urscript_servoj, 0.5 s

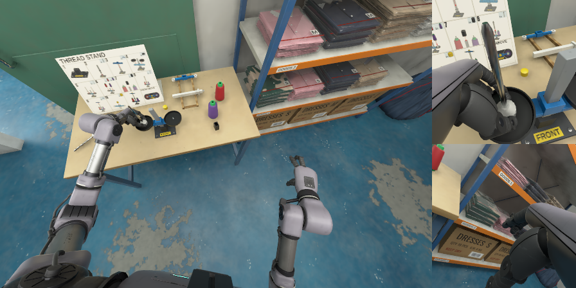R joints -22 1 137 -5 -53 4, 407 -290 119, 42 -6 -90, 90 -4 43, 96, tips 15 -12 123, 26 105 124, 5 106 125, -11 40 66, -27 38 59. L joints 9 40 100 42 -65 44, 548 439 108, 14 -45 -88, -89 -45 8, 13, tips 16 -26 124, 22 -65 125, 5 -44 65, -12 -41 58, -27 -39 53. Torso joints 369. Base. Head 9 67. Camera 218 9 739, 39 6 -92, 16 -99 0
servoj([-0.3844, 0.0235, 2.3919, -0.0906, -0.9269, 0.0776]) # right
rq_move(0) # right
set_thumb([0.015, -0.012, 0.123]) # right
set_index([0.026, 0.105, 0.124]) # right
set_middle([0.005, 0.106, 0.125]) # right
set_ring([-0.011, 0.040, 0.066]) # right
set_little([-0.027, 0.038, 0.059]) # right
servoj([0.1538, 0.7026, 1.7475, 0.7415, -1.1414, 0.7649]) # left
rq_move(220) # left
set_thumb([0.016, -0.026, 0.124]) # left
set_index([0.022, -0.065, 0.125]) # left
set_middle([0.005, -0.044, 0.065]) # left
set_ring([-0.012, -0.041, 0.058]) # left
set_little([-0.027, -0.039, 0.053]) # left
set_torso([0.369])
set_base([0.000, 0.000, 0.0000])
set_head([0.1603, 1.1629])

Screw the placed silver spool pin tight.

servoj([-0.3825, 0.0128, 2.3922, -0.0932, -0.9285, 0.0684]) # right
set_thumb([0.015, -0.012, 0.124]) # right
set_index([0.026, 0.106, 0.125]) # right
set_ring([-0.012, 0.040, 0.065]) # right
servoj([0.6279, 0.6557, 1.1197, 1.2383, -1.5835, -0.4347]) # left
rq_move(255) # left
set_thumb([0.015, -0.037, 0.121]) # left
set_index([0.022, -0.059, 0.123]) # left
set_middle([0.005, -0.045, 0.063]) # left
set_ring([-0.012, -0.043, 0.055]) # left
set_little([-0.028, -0.040, 0.051]) # left
set_base([0.000, 0.000, 0.0001])
